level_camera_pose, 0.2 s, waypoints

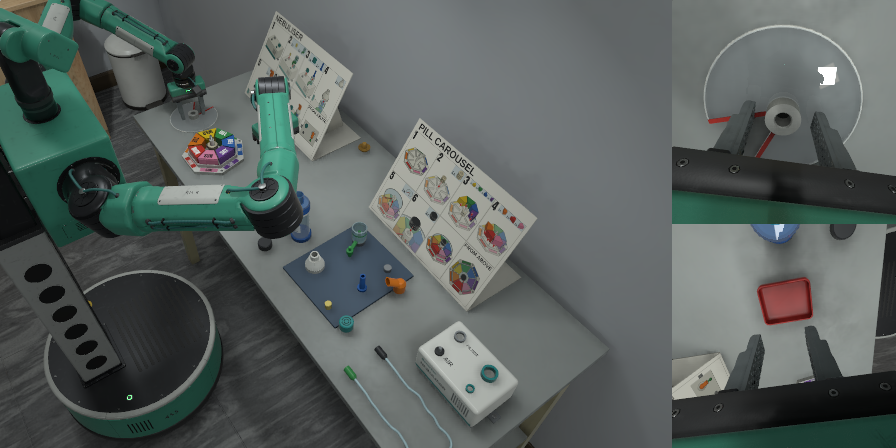R -144 1036 1116, 0 100 1, -81 0 -58, 42. L -468 1221 1528, 1 100 -1, -91 0 -42, 57. Base. Camera 1239, 1 76 65, 100 -1 0
R464759529500600501419500442042 L383805632501600499409500458057 B500500500

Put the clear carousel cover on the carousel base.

L383805632501600500409501458024
